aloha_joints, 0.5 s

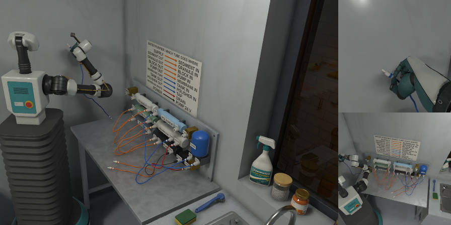R joints 57 40 143 68 -96 85, 407 -155 1406, 32 76 -56, 94 -17 31, 0, tips 17 36 107, 19 51 109, 7 45 63, -10 43 56, -22 42 51. Torso joints 397. Base. Camera -1692 -819 1970, 90 -2 -44, 0 -100 5
[0.999, 0.696, 2.491, 1.184, -1.678, 1.478, 0.00, 0.017, 0.036, 0.107, 0.019, 0.051, 0.109, 0.007, 0.045, 0.063, -0.010, 0.043, 0.056, -0.022, 0.042, 0.051, 0.397, 0.000, 0.000, 0.000]

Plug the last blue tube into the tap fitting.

[1.350, 0.618, 2.303, 1.414, -1.853, 1.734, 0.00, 0.019, 0.050, 0.100, 0.022, 0.039, 0.101, 0.007, 0.044, 0.063, -0.010, 0.043, 0.056, -0.021, 0.042, 0.051, 0.397, 0.000, 0.000, 0.000]
